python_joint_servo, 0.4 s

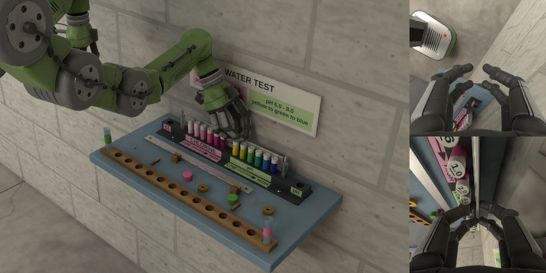R joints -13 39 7 47 110 116 153, 649 -205 72, 8 -52 -85, 100 1 8, 2, tips 18 -9 147, 18 9 147, -18 7 146, -18 -6 146. L joints 6 -9 69 55 115 154 -41, 510 243 155, 0 0 -100, 87 50 0, 16, tips 18 16 146, 18 -16 147, -18 -16 147, -18 16 147. Torso joints 793. Base. Camera -230 -861 770, 63 56 -54, 66 -75 1
right.servo_j([-0.219, 0.683, 0.121, 0.819, 1.914, 2.026, 2.662])
right.gripper.move(0.002)
right.move_thumb(0.018, -0.009, 0.147)
right.move_index(0.018, 0.009, 0.147)
right.move_middle(-0.018, 0.007, 0.146)
right.move_ring(-0.018, -0.006, 0.146)
left.servo_j([0.104, -0.157, 1.209, 0.959, 2.001, 2.689, -0.719])
left.gripper.move(0.016)
left.move_thumb(0.018, 0.016, 0.146)
left.move_index(0.018, -0.016, 0.147)
left.move_middle(-0.018, -0.016, 0.147)
left.move_ring(-0.018, 0.016, 0.147)
torso.move(0.793)
base.move(0.000, 0.000, 0.000)

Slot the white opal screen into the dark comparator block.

right.servo_j([-0.212, 0.590, 0.209, 0.933, 1.884, 2.107, 2.568])
right.gripper.move(0.012)
right.move_thumb(0.018, -0.014, 0.146)
right.move_index(0.018, 0.014, 0.146)
right.move_middle(-0.018, 0.013, 0.146)
right.move_ring(-0.018, -0.013, 0.146)
left.move_thumb(0.018, 0.017, 0.147)
left.move_ring(-0.018, 0.017, 0.147)
